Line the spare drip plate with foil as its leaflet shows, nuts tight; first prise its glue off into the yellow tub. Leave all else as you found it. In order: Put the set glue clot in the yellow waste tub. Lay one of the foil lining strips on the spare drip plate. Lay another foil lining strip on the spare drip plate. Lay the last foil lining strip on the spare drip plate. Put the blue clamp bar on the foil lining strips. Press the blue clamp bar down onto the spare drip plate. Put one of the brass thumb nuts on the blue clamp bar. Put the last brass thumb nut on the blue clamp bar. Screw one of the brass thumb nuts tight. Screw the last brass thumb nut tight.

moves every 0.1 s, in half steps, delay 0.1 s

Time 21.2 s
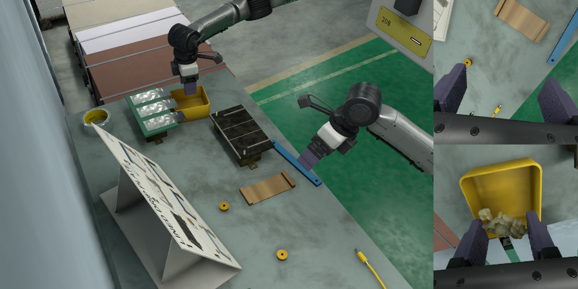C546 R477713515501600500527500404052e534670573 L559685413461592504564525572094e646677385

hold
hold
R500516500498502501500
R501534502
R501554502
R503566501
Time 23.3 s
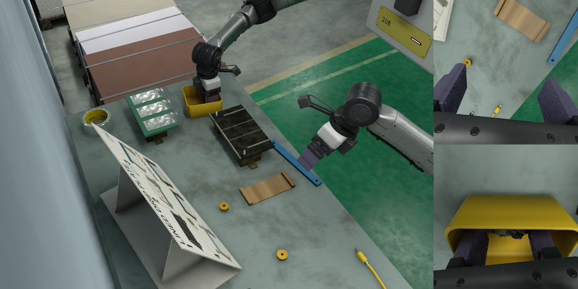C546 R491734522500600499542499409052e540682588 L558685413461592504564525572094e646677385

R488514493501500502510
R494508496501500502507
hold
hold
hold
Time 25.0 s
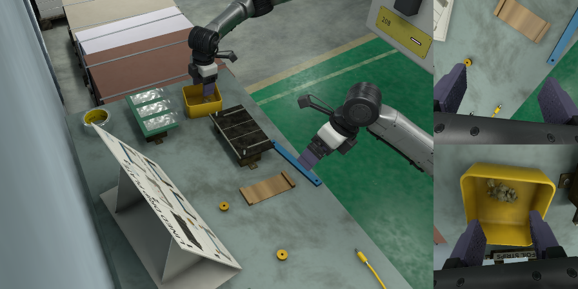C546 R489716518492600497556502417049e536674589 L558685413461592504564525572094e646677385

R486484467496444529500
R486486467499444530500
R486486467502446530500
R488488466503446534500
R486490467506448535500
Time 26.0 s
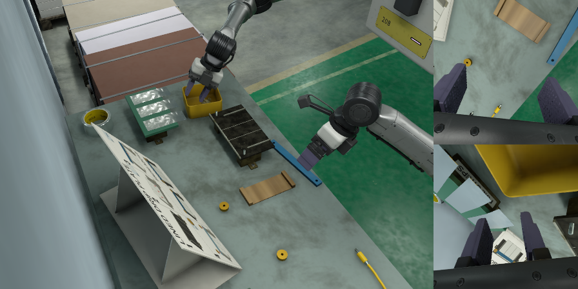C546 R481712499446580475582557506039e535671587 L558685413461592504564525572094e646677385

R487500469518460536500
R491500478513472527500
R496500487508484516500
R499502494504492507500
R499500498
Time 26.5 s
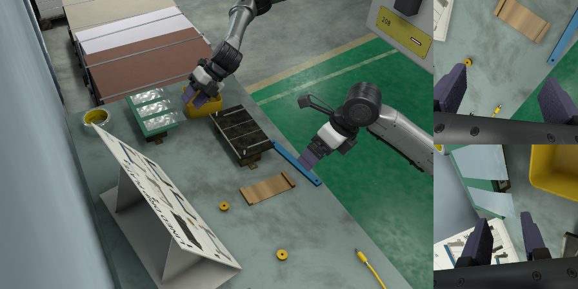C546 R479712494436571470564571530039e535671585 L558685413461592504564525572094e646677385

hold
hold
R492508497
R483518493
R473528486
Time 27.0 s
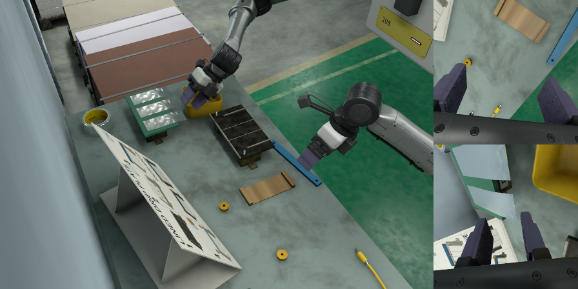C546 R476714493436571470564571530039e535671583 L558685413461592504564525572094e646677385

R467536483501500502500
R468536485
R474528488500500500475
R485512492
R495498498
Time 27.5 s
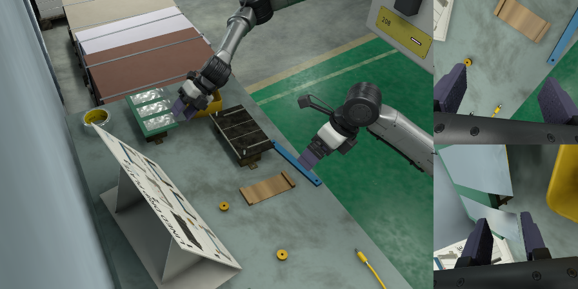C546 R470721490436571470564571530039e535674575 L558685413461592504564525572094e646677385

R501486502
R504478503
R503478501
R503482501
hold
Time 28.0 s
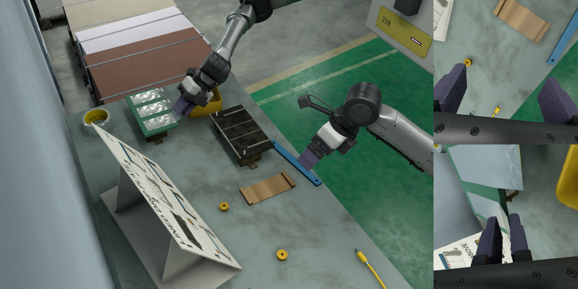C546 R470716490436570470564571530014e535672577 L558685413461592504564525572094e646677385

hold
R500500500500500500486
hold
hold
hold
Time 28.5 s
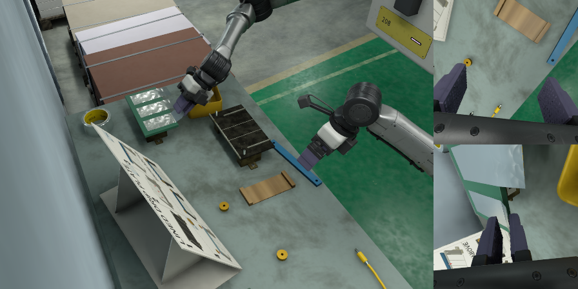C546 R470716490436571470564571530001e535672577 L558685413461592504564525572094e646677385

hold
hold
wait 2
R496496497
R491488495
R483480493
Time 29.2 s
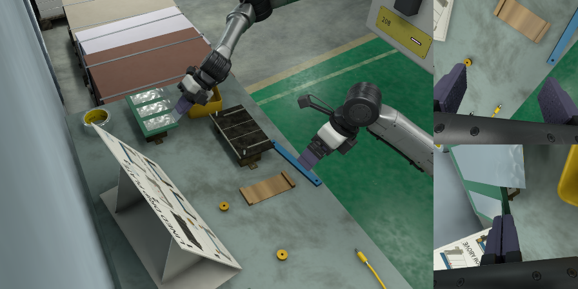C546 R469715490436571470564571530000e534671576 L559686413461592504564525572094e646677385

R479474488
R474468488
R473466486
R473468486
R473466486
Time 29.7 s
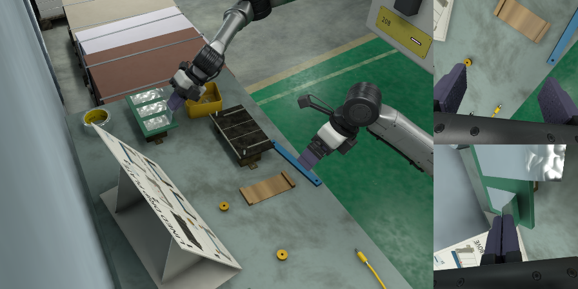C546 R463708487436571470564571530000e533667571 L558685413461592504564525572094e646677385

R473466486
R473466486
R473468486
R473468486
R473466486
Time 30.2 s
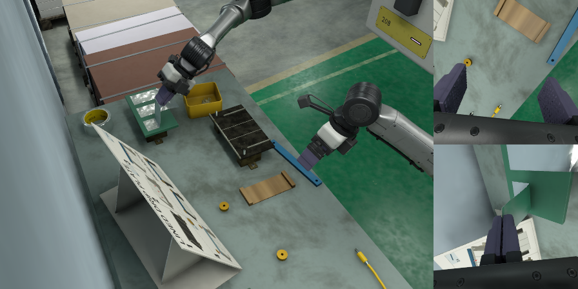C546 R456699483436571470564571530000e532661563 L559686413461592504564525572094e646677385

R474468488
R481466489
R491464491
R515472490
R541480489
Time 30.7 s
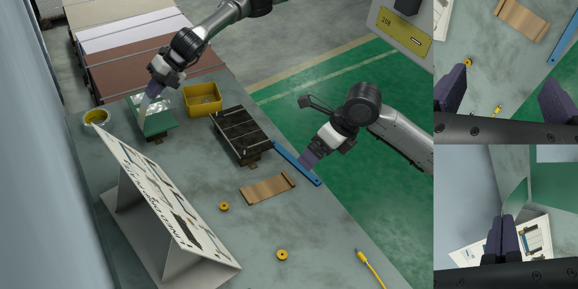C546 R451690480436570470564571530000e532657558 L558685413461592504564525572094e646677385

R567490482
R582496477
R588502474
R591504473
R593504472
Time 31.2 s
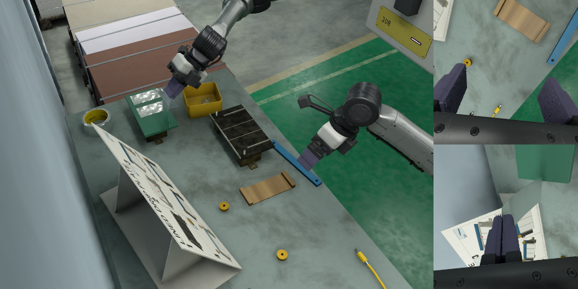C546 R474688474436570470564571530000e531658564 L558685413461592504564525572094e646677385

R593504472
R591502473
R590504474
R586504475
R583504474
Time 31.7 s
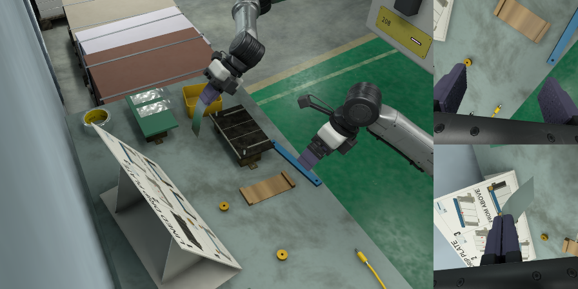C546 R498688466436570470564571530000e532660562 L558685413461592504564525572094e646677385

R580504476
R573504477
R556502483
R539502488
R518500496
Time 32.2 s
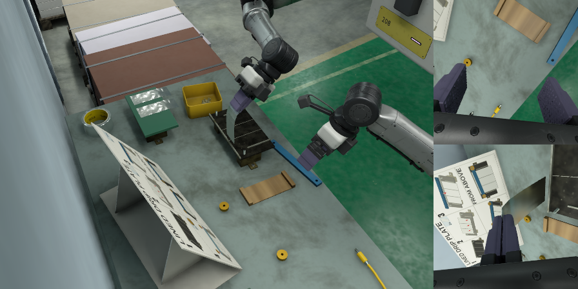C546 R515689461436570470564571530000e534662556 L559685413461592504564525572094e646677385

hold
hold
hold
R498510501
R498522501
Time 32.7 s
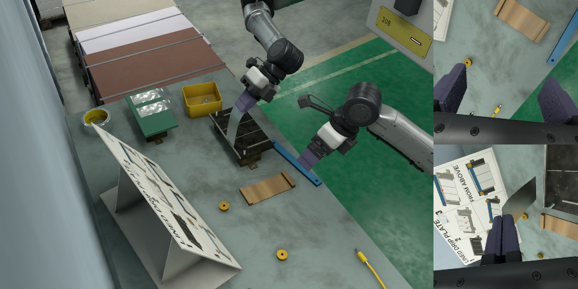C546 R516690461436570470564571530000e534662556 L558685413461592504564525572094e646677385

R501532502
R506534504502498499500
R519534511
R533528517
R544528521
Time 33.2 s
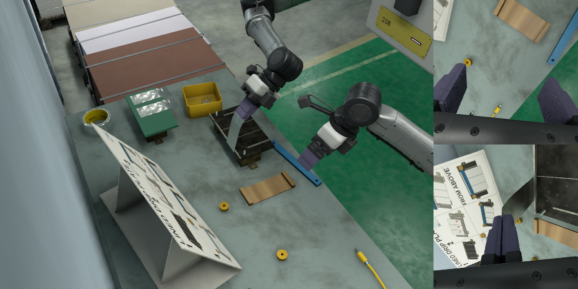C546 R520698463436571470564571531000e534667558 L558685413461592504564525572094e646677385

R549530523
R545536523
R541542520
R537544517
R535548516
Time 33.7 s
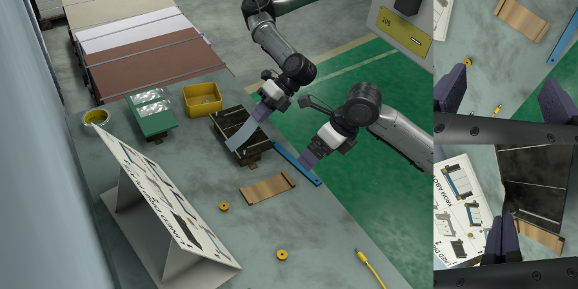C546 R532708469436571470564571531000e536674561 L558685413461592504564525572094e646677385

R529550514
R524550513
R518542509
R512534505
R506522504
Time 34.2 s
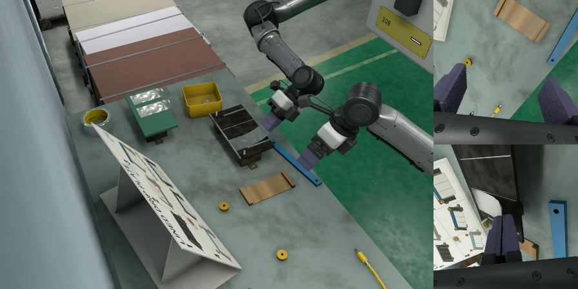C546 R538720472436571470564571531000e539681562 L558685413461592504564525572094e646677385

R505514502500500500539
R505508502
hold
hold
hold
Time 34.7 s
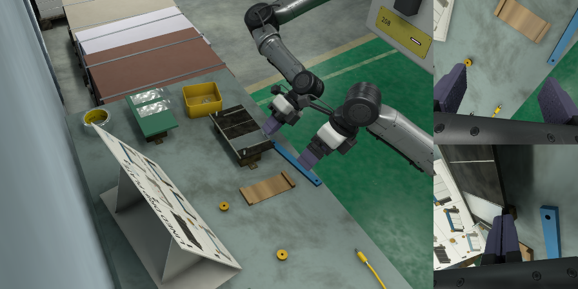C546 R538722472436571470564571531007e540682563 L558685413461592504564525572094e646677385

hold
hold
hold
hold
hold
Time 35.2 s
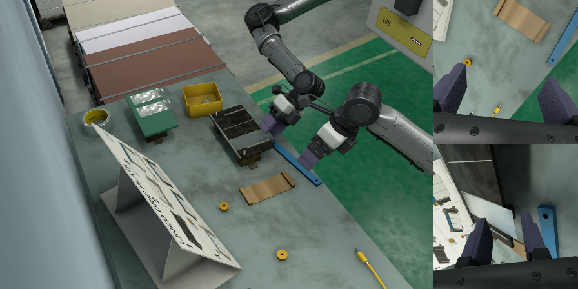C546 R538722472436571470564571531039e540682562 L558685413461592504564525572094e646677385

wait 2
R506496504
R512490510e492482502
R516476519e485466505
R509462527e483466515
R481462534e484470535
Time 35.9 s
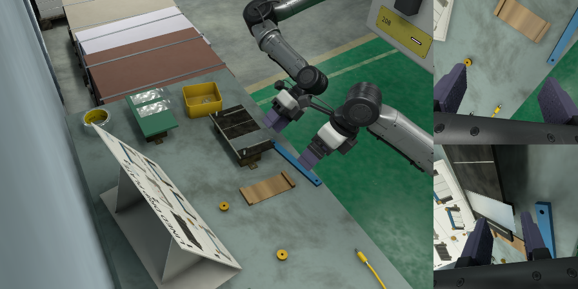C546 R541716477436571470564571531039e537677564 L558686413461592504564525572094e646677385

R450468538e484468553
R424476540
R411484542
R407486542
R404488541
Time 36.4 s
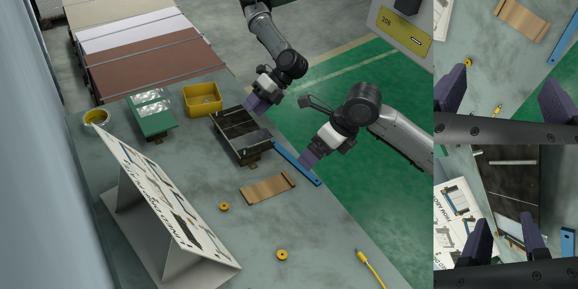C546 R519711488436571470564570531039e534669580 L558685413461592504564525572094e646677385

R406490540
R405494543
R405498543
R407502542
R406504540
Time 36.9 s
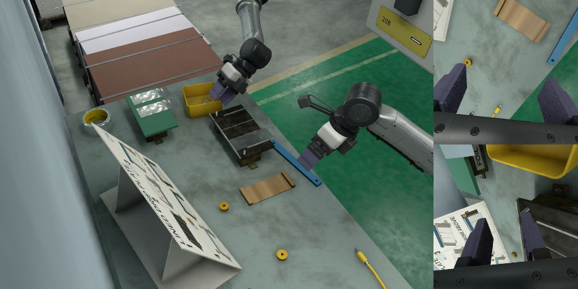C546 R495710498436571470564570531039e534664592 L558685413461592504564525572094e646677385

R406506540
R410506540e500488513
R419506535e498488505
R440504527e498492501
R461502517e498492501
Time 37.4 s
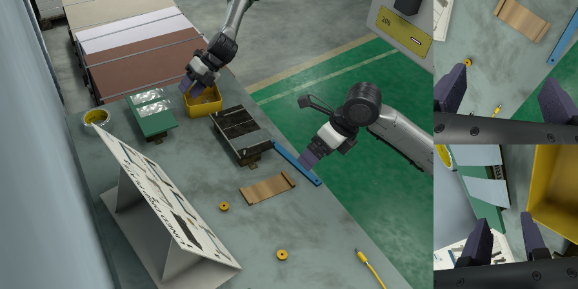C546 R472712508436571470564570531039e534661595 L558685413461592504564525572094e646677385

R482500509e500500500
Re500502500
hold
hold
R493508495
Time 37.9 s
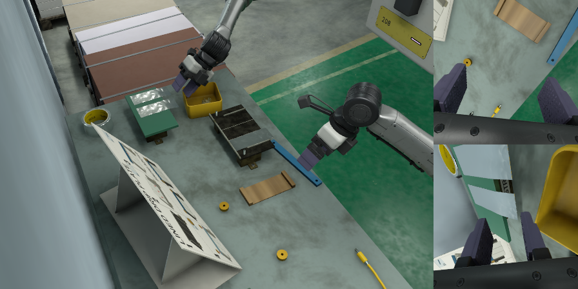C546 R471712509436571470564571531039e534661595 L559685413461592504564525572094e646677385

R485518492
R476530487
R470534484498502501500
R470534484
R476528487500500500475
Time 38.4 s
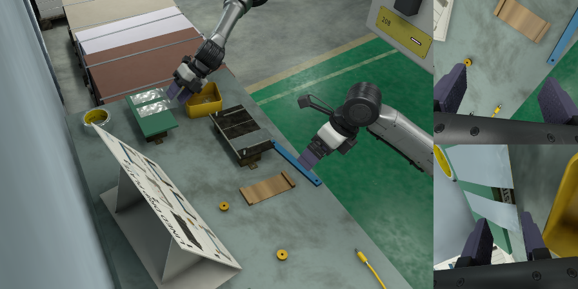C546 R464719506436571470564571530039e533665588 L558685413461592504564525572094e646677385

R485512492
R495498498
R500486500
R504478503
R504478503
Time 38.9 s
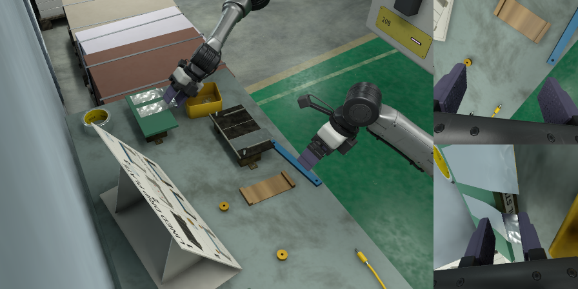C546 R462718505436571470564571530019e533665586 L558685413461592504564525572094e646677385

R503484501
hold
hold
R501500502500500500486
hold
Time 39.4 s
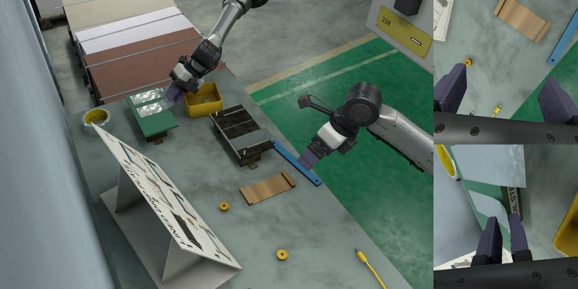C546 R463716505436571470564571530014e533664587 L558685413461592504564525572094e646677385

hold
hold
hold
hold
hold
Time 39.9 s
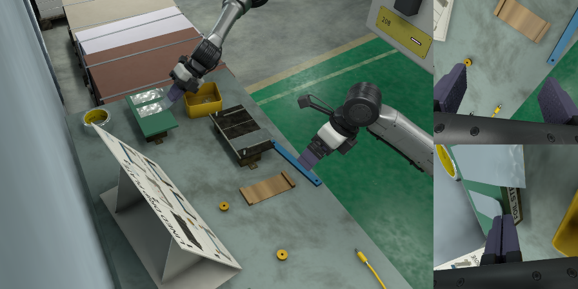C546 R463716505436571470564571530000e533664587 L558685413461592504564525572094e646677385

hold
R496496497
R490488494
R482478491
R477472489
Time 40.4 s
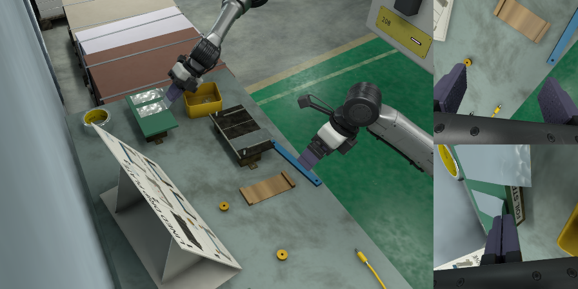C546 R461714504436571470564571530000e532663586 L559685413461592504564525572094e646677385

R473468486
R473468486
R473468486
R473468486
R473468486
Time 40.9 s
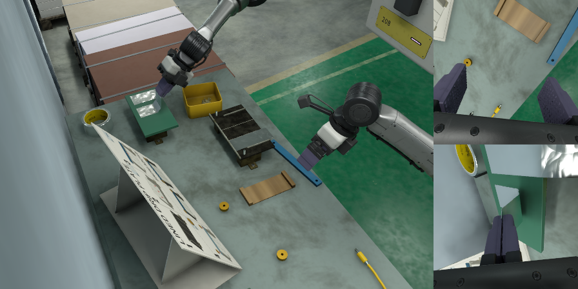C546 R453705500436571470564571530000e531659579 L559686413461592504564525572094e646677385

R471462486
R471466487
R471466487
R473464486
R474468488
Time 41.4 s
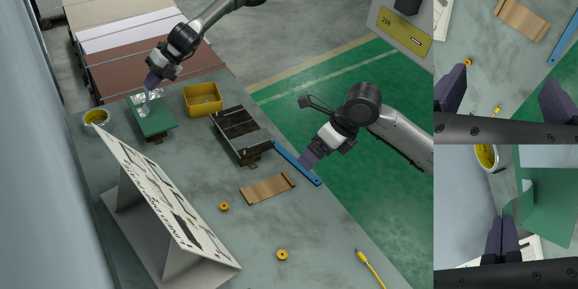C546 R445695497436571470564571530000e530654571 L558685413461592504564525572094e646677385

R481464489
R494466492
R522474489
R550482484
R573490477
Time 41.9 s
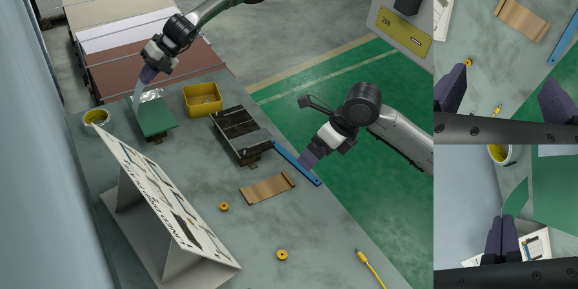C546 R449688494436571470564571530000e530650571 L558685413461592504564525572094e646677385

R588498470
R593502467e499494521
R595502466e499492512
R594504469
R591504468
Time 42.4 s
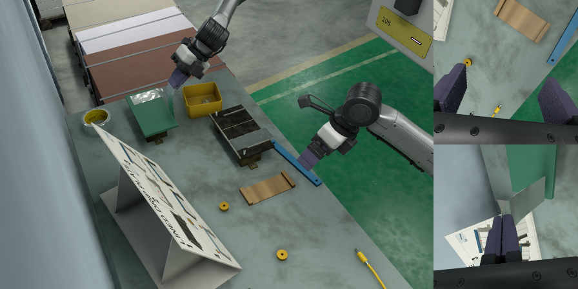C546 R473688485436570470564571530000e530649576 L558686413461592504564525572094e646677385

R590504469
R589504467
R585504469
R582504471
R580504472
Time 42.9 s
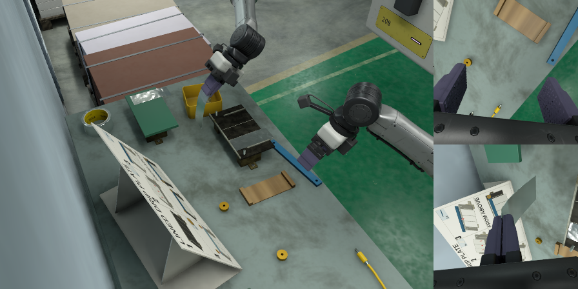C546 R499689476436570470564571530000e530650572 L558685413461592504564525572094e646677385

R578502473
R559502480
R536502487
R515502495
hold
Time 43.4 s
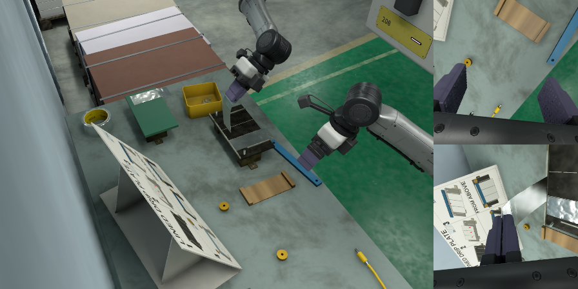C546 R510689472436571470564571530000e530651567 L558685413461592504564525572094e646677385

hold
R503510501
R504520500
R505530502
R506534504
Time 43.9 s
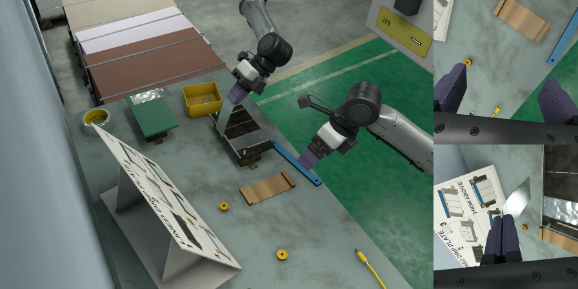C546 R511694472436571470564571530000e531653567 L558685413461592504564525572094e646677385

R518534509
R531528514
R543528519e501510511
R547530523
R546534524
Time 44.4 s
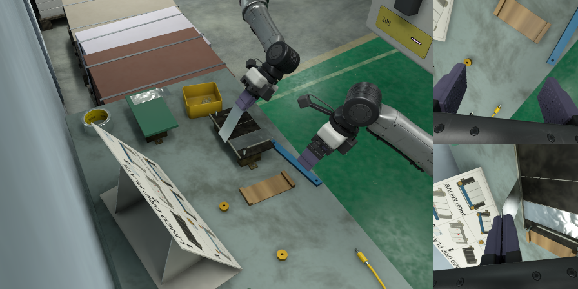C546 R521702477436570469564571530000e531658569 L558685413461592504564525572094e646677385

R544542521
R540548518
R535548516
R529548514
R524548513
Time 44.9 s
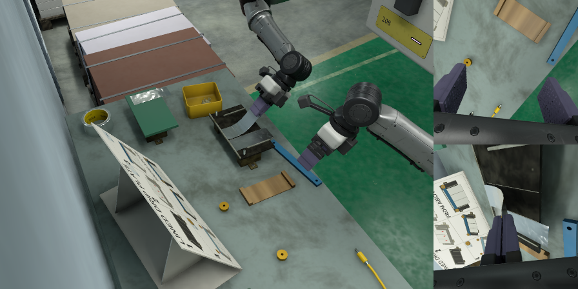C546 R531715482436571470564571530000e533666571 L558685413461592504564525572094e646677385

R518542509
R512536505
R507524501
R505516502500500500539
hold
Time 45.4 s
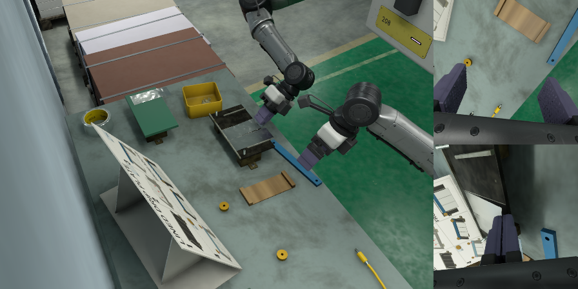C546 R533722483436570470564571530000e534672571 L558685413461592504564525572094e646677385

hold
hold
R503500501
hold
hold
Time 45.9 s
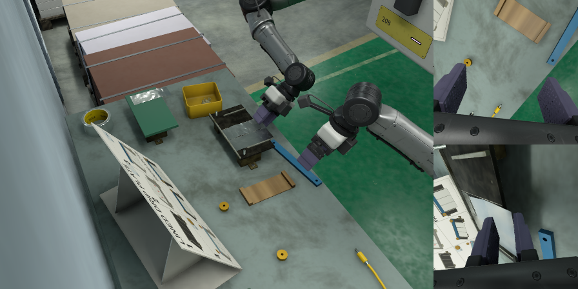C546 R533722483436571470564571530031e535672571 L559685413461592504564525572094e646677385

hold
hold
hold
R506496504
R513490509
R514476520
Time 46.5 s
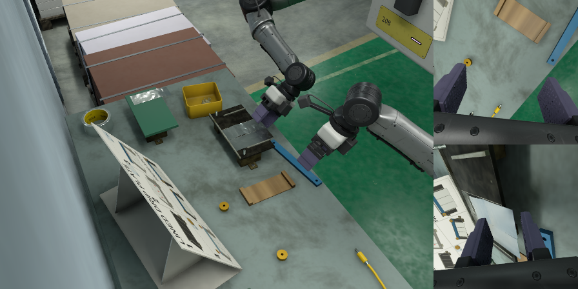C546 R535721484436571470564571530039e534672572 L558685413461592504564525572094e646677385

R508462530
R478464537
R447476542e493468557
R420486546e495464567
R408494548
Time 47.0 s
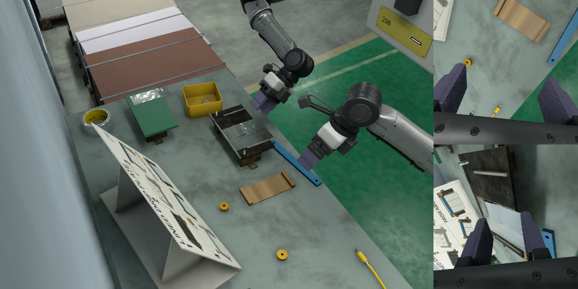C546 R528714493436570469564571530039e533664585 L559686413461592504564525572094e646677385

R405496547
R406496544
R406496544
R405496547
R405496547e505480533
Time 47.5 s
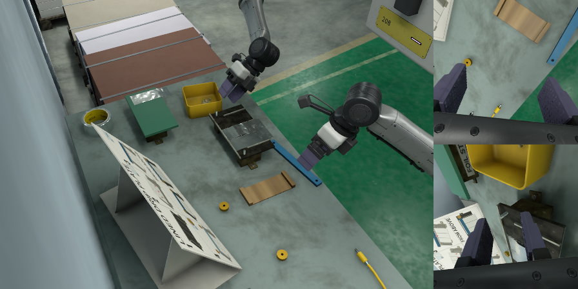C546 R500713507436571470564571530039e535659599 L558685413461592504564525572094e646677385

R403498548e503478525
R403498548
R407496546
R409496545
R414496543
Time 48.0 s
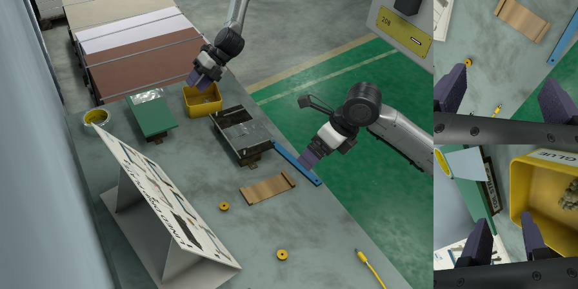C546 R474712519436571470564571530039e535655604 L558685413461592504564525572094e646677385

R435496532
R462498519
R482500509
hold
hold
